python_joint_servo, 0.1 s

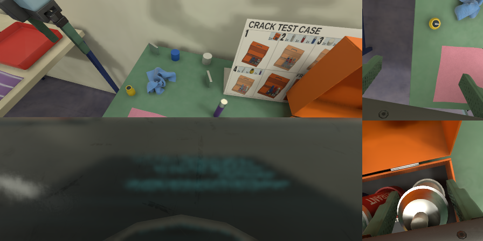R joints 111 115 -101 68 105 -63 -35, 185 -832 118, 38 -11 -92, -28 -96 0, 66. L joints 132 59 -97 104 -76 96 -159, 465 319 300, 7 -4 -100, -42 -91 0, 110. Torso joints 474. Base. Head 0 66. Camera 127 0 520, 41 0 -91, 0 -100 0
right.servo_j([1.944, 2.014, -1.765, 1.185, 1.824, -1.100, -0.614])
right.gripper.move(0.066)
left.servo_j([2.298, 1.028, -1.684, 1.812, -1.326, 1.683, -2.779])
left.gripper.move(0.110)
torso.move(0.474)
base.move(0.000, 0.000, 0.000)
head.move(0.001, 1.153)

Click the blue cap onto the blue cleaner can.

right.servo_j([1.933, 2.026, -1.741, 1.199, 1.819, -1.114, -0.609])
head.move(0.004, 1.150)
